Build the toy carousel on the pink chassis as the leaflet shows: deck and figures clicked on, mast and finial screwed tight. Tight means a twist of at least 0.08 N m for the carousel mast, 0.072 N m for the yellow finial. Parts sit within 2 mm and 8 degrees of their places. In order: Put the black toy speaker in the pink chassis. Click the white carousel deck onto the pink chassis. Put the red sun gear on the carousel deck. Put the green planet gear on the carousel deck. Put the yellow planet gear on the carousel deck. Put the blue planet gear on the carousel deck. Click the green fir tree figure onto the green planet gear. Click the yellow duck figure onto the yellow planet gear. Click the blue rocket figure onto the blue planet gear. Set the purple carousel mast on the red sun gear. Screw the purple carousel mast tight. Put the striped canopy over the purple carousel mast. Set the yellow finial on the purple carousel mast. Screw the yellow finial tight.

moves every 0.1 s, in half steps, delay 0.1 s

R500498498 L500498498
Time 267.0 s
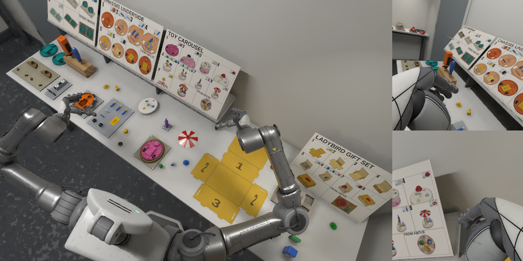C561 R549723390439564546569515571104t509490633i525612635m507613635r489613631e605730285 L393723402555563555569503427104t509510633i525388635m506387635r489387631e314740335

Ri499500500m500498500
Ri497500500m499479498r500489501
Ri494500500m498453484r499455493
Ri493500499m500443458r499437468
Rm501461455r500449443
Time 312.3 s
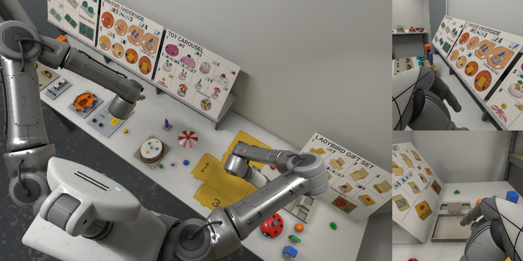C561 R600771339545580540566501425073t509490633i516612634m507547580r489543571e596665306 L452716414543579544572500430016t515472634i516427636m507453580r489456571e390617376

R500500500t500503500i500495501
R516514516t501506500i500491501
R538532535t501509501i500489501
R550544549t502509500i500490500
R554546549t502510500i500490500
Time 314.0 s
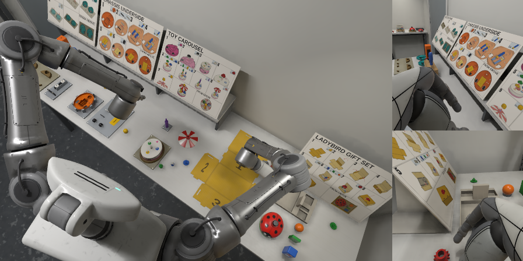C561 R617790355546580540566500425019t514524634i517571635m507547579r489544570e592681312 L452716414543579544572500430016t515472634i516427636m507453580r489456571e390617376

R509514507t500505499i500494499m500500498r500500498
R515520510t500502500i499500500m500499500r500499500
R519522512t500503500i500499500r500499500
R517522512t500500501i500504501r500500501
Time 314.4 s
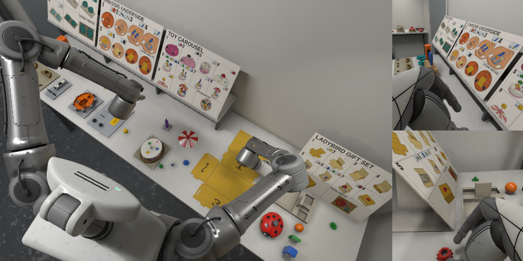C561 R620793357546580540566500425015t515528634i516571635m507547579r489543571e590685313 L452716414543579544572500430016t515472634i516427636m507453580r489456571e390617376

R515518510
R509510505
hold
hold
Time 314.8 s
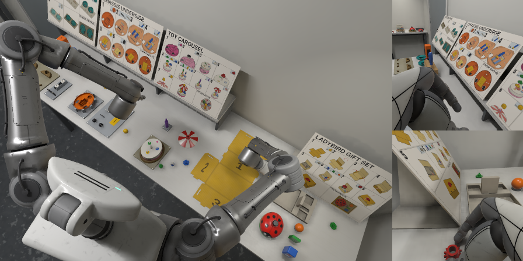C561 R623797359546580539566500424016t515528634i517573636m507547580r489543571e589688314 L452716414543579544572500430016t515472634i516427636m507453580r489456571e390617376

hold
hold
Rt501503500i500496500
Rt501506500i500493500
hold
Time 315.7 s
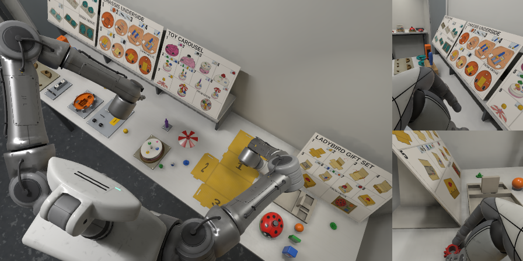C561 R623797359546580540566500425006t516534635i517565637m507547580r489543571e589688314 L452716414543579544572500430016t515472634i516427636m507453580r489456571e390617376

Rt501508497i501492497m500500496r500500497
Rt501509497r500500497
Rt501510498i501491498m500500497r500500497
R498494498t501509498m500500497r500500497
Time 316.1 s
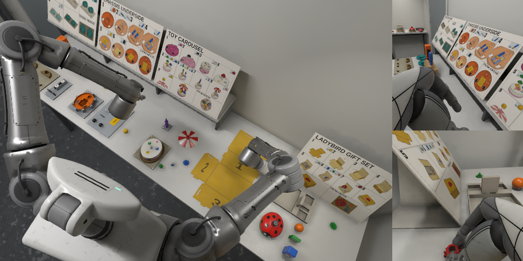C561 R623797359546580540566500425005t516535634i517565636m507547577r489543568e589688314 L452716414543579544572500430016t515472634i516427636m507453580r489456571e390617376

R498488498t501509498m500500497r500500497
R498478500t501509498i502490497m500500497r500500497
R498468500t501509498m500500497r500501497
R498466498t501509498m500500497r500501497
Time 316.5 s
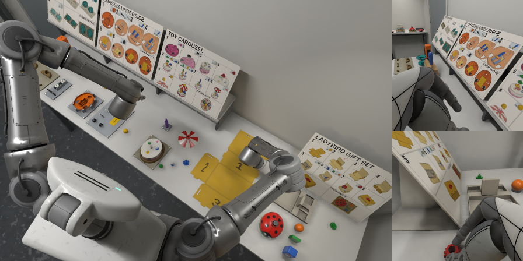C561 R622793359546580540566500425005t516535635i517564636m507547572r489544564e590685313 L452716414543579544572500430016t515472634i516427636m507453580r489456571e390617376

R498476498t501510497m500500497r500501497
hold
Rt501510497m500501498r500501499
Rt501509498m500501498r500502499
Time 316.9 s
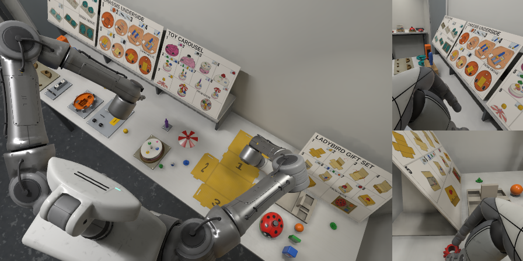C561 R622791359546580540566500425005t516535634i517564636m507548569r489545561e591682312 L452716414543579544572500430016t515472634i516427636m507453580r489456571e390617376

R490492501500498500500
R455472503500490500500
R421452506500482500500t501510497i501491497e492460517
R402444510500476500500e487454523
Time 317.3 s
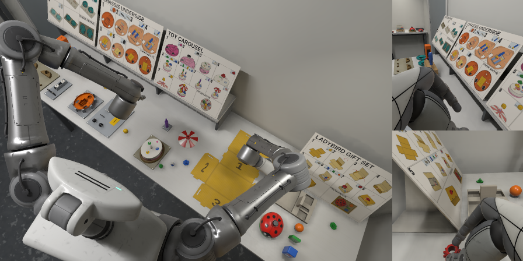C561 R614786360543580543571500429006t516535635i517564636m507548568r489547560e591677313 L452716414543579544572500430016t515472634i516427636m507453580r489456571e390617376

R398450512500476500500e485460524
R396460511500478500500
R394470511500478500500
R392482511500476500500
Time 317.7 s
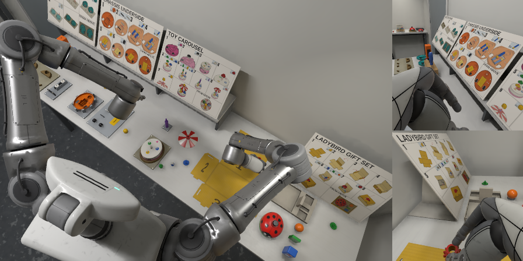C561 R596778363536580549580500440005t516535634i517564636m507548568r489547560e589671317 L452716414543579544572500430016t515472634i516427636m507453580r489456571e390617376

R390490513500476500500
R388494512500478500500
R388496512500478500500
R388498510500476500500e443514551
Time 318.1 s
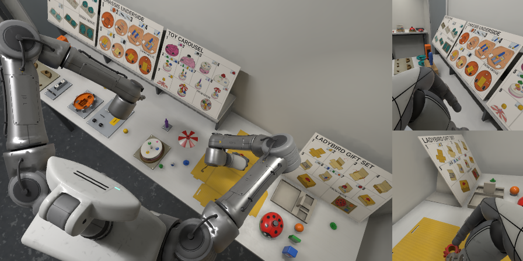C561 R570776366526580554590500457005t516535634i517564636m507548568r489547560e579672327 L452716414543579544572500430016t515472634i516427636m507453580r489456571e390617376

R388498510500476500500
R388496510500478500500
R388496510500478500500
R390496513500476500500
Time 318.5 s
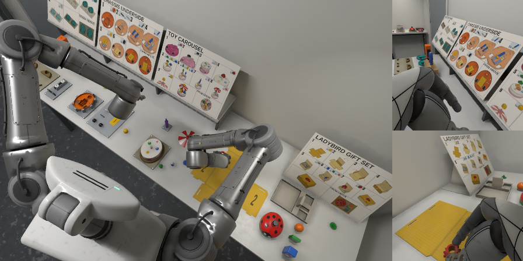C561 R549776368518580557595500470005t516535634i517564636m507548568r489547560e570675335 L452716414543579544572500430016t515472634i516427636m507453580r489456571e391616376

R390496513500476500500
R390496513500476502500
R390496511500476502500
R390498511500476500500
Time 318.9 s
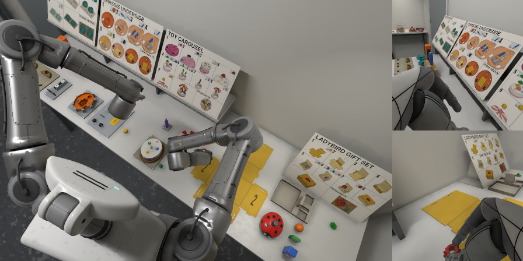C561 R523775372507580559599500489005t516535634i517564636m507548568r489547560e552679345 L452716414543579544572500430016t515472634i516427636m507453580r489456571e391616376

R390498511500476500500
R390496513500476502500
R392496513500478502500
R392494511500478500500
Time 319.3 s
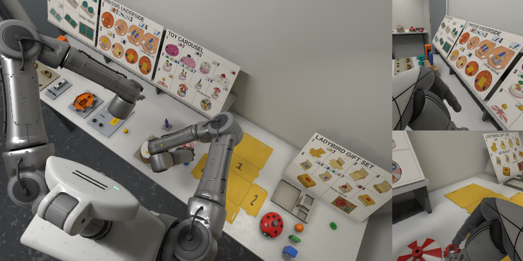C561 R499775375497581559600500505005t516535634i517564636m507548568r489547560e536681350 L451716414543579544572500430016t515472634i516427636m507453580r489456571e391616376

R392494511500476500500
R392492511500476502500
R392488511502476502500
R394486511502476502500
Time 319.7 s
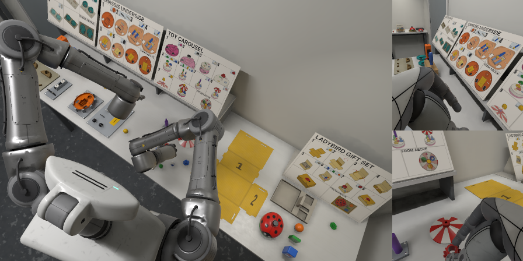C561 R476774378487581558598500522005t516535634i517564636m507548568r489547560e519682353 L451716414543579544572500430016t515472634i516427636m507453580r489456571e391616376

R404492510500478502500
R435510506500484500500
R466524502
R490518499
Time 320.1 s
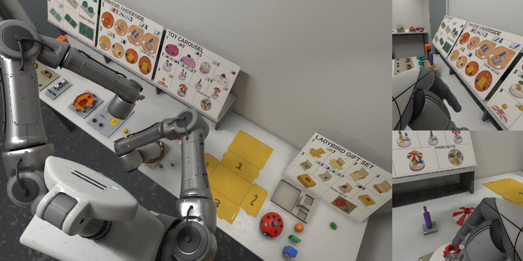C561 R461774379481581556595500532005t516535634i517564636m507548568r489547560e510682353 L451716414543579544572500430016t515472634i516427636m507453580r489456571e391616376

R500506498
R502498496500498502500
L500498496
hold
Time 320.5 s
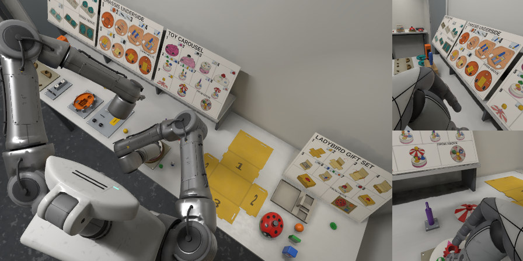C561 R460776379480581556594501533005t516535634i517564636m507548568r489547560e509684353 L451716414543579544572500430016t515472634i516427636m507453580r489456571e391616376

hold
hold
R504500497
R506500497
hold
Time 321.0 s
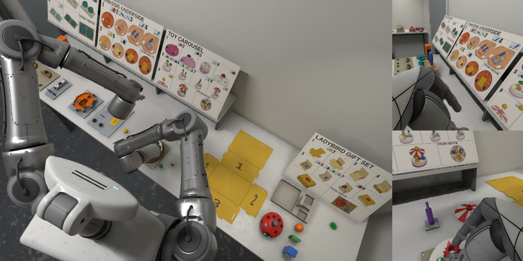C561 R461776379480581556594501533005t516535634i517564636m507548568r489547560e509684353 L451716414543579544572500430016t515472634i516427636m507453580r489456571e391617376

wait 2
R500500496
R503502494
R503504494
R503506494
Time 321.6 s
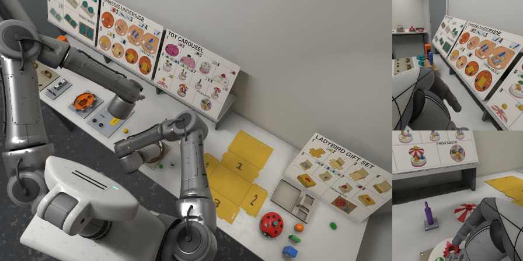C561 R461777379480581556594501533005t516535634i517564636m507548568r489547560e509684353 L451716414543579544572500430016t515472634i516427636m507453580r489456571e391616376

R500510496
R500512498
hold
hold
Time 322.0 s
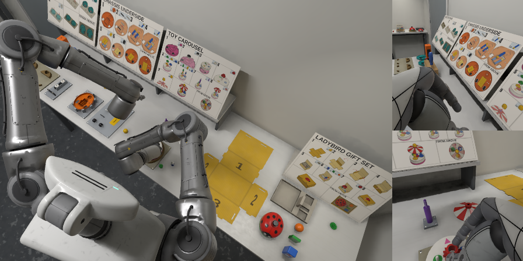C561 R461779379480581556594501533005t516535634i517564636m507548568r489547560e509686352 L451716414543579544572500430016t515472634i516427636m507453580r489456571e391617376

hold
R502510496
R502520496e509528495
R500526496e515540492
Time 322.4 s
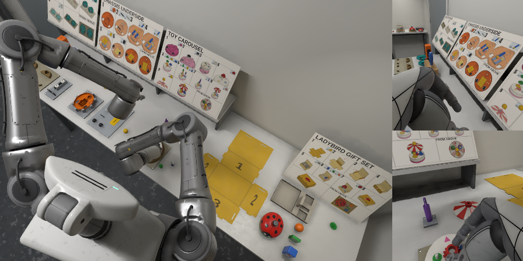C561 R461781379480581556594501534005t516535634i517564636m507548568r489547560e509688352 L451716414543579544572500430016t515472634i516427636m507453580r489456571e391617376

R502524498e513536492
R502514498500500500500e507520495
hold
hold
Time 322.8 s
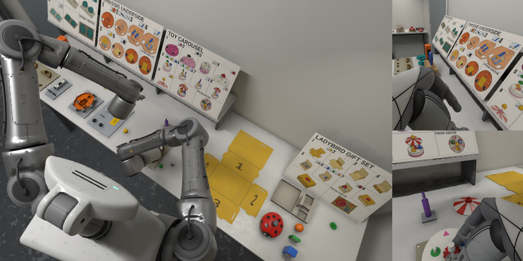C561 R461785379480581555594501534006t516534634i517564636m507548568r489547560e510693351 L451716414543579544572500430016t515472634i516427636m507453580r489456571e391616376

hold
Rt501507498i501493498
Rt500502499i500498499
Rt500499500i500501500
hold
Ri500501500
Rt500499500i500501500
Rt500497500i500503500
Rt499494500i499507500m500500502r500499503
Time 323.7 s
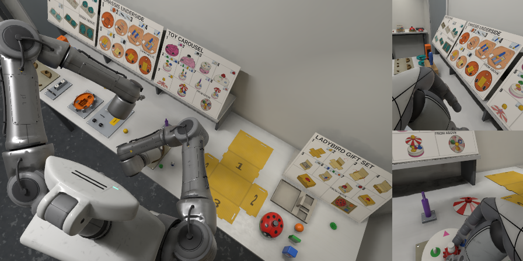C561 R461785379480581555594501534009t516532634i517566636m507548568r489547560e511693351 L451716414543579544572500430016t515472634i516427636m507453580r489456571e391616376

Rt499496500m500500505r500499506
Rt500499500m500499504r500499506
Rm500499507r500499506
Rm499500505r500498505
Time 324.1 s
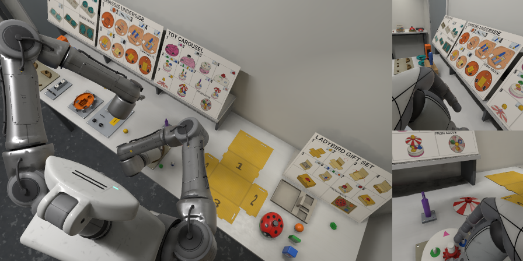C561 R461785379480581555594501534016t515528634i516573636m507547572r489545566e511693351 L451716414543579544572500430016t515472634i516427636m507453580r489456571e391616376

Rt500501500m499501504
Rm500500502r500499502
Rm500500502
Rm500500502
R502496496m500500502
R503486494m500500502
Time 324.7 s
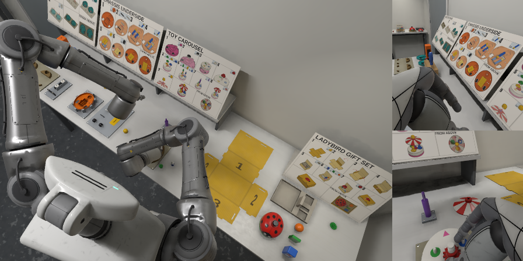C561 R461785379480581555594501534015t515529634i516573636m507547579r489543571e511693351 L451716414543579544572500430016t515472634i516427636m507453580r489456571e391616376

R503474490
R506458485
R506448483
R505462489
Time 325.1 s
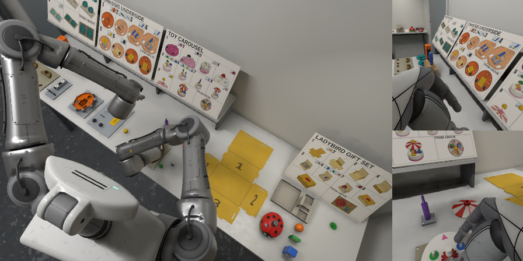C561 R461780377480581555594501534015t515529634i516573636m507547580r489543571e512690352 L451716414543579544572500430016t515472634i516427636m507453580r489456571e391616376

R503484494
hold
hold
R541490481500510500500
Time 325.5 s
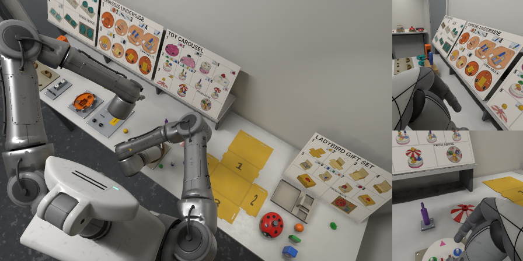C561 R462775376480581555594501534015t515529634i516573636m507547580r489543571e513686352 L451716414543579544572500430016t515472634i516427636m507453580r489456571e391616376

R581480466498518502500
R605478467498522502500
R608480477498524502500
R608486493498524500500e573472493
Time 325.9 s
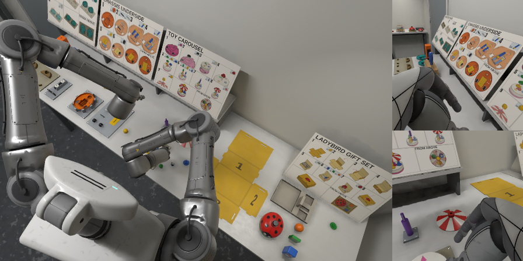C561 R478772371486581557598502522015t515529634i516573636m507547580r489543571e527683352 L451716414543579544572500430016t515472634i516427636m507453580r489456571e391616376

R606488505498522500500e563454494
R608492509498522500500
R610494508498524500500
R611498500498524500500
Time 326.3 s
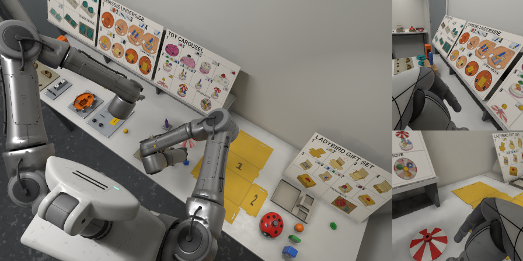C561 R501770372494582557600503506015t515529634i516573636m507547580r489543571e542676349 L451716414543579544572500430016t515472634i516427636m507453580r489456571e390617376

R612498494498522500500
R610498487498522500500
R609498485498524502500
R607498479498524500500
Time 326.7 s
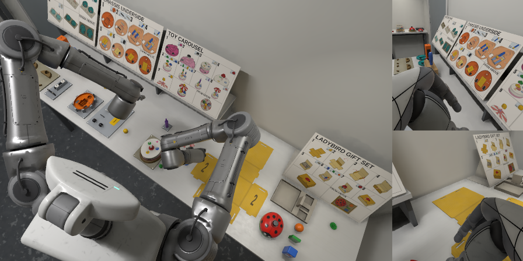C561 R524770371503583556599503490015t515529634i516573636m507547580r489543571e559672342 L452716414543579544572500430016t515472634i516427636m507453580r489456571e390617376

R606498473498524500500
R605498467498524500500
R603498464498524502500
R601498462498524502500
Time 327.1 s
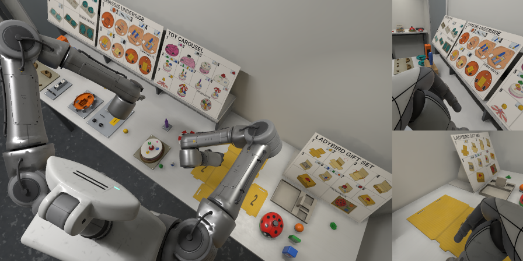C561 R544770366511583554597504475015t515529634i516573636m507547580r489543571e570670335 L452716414543579544572500430016t515472634i516427636m507453580r489456571e390617376

R602498460498524500500
R600498456498522500500
R598498454498522500500
R597498452498522500500
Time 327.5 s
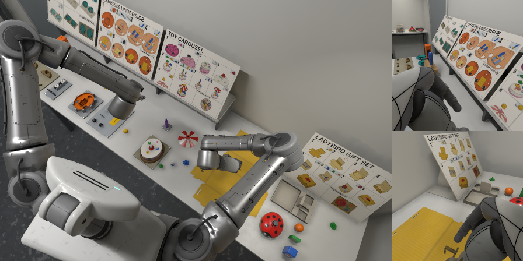C561 R568770357520584550590504457015t515529634i516573636m507547580r489543571e587666319 L452716414543579544572500430016t515472634i516427636m507453580r489456571e390617376

R597498450498524500500
R593498445498524500500
R592496441498522500500
R587498436498522502500
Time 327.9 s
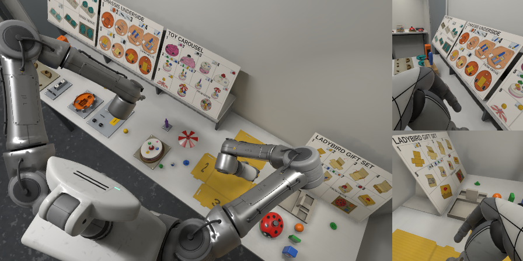C561 R588770346527585545582504443015t515529634i516573636m507547580r489543571e596663305 L452716414543579544572500430016t515472634i516427636m507453580r489456571e390617376

R585498432498522502500
R583498430498520500500
R582496427498520500500
R578496425498520500500
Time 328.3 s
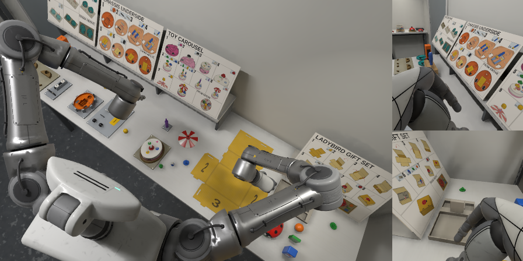C561 R607770332533586539573504431015t515529634i516573636m507547580r489543571e603660289 L452716414543579544572500430016t515472634i516427636m507453580r489456571e390617376

R576496423498520500500e515486441
R576496423498520500500
R578496427498522500500
R580498427498522500500
